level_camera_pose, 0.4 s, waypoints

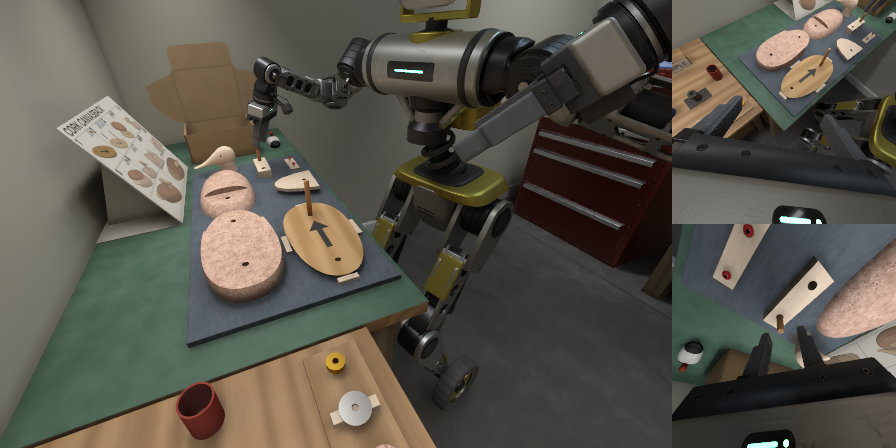R -262 288 974, -31 95 8, -25 0 -97, 36. L 150 105 332, -67 67 33, 50 8 86, 110. Base. Camera 1197, -3 54 84, 100 6 0
R435572494469595508475500403036 L537526333433567533550508586110 B500500500

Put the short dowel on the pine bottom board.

R430586496469595510472501404036
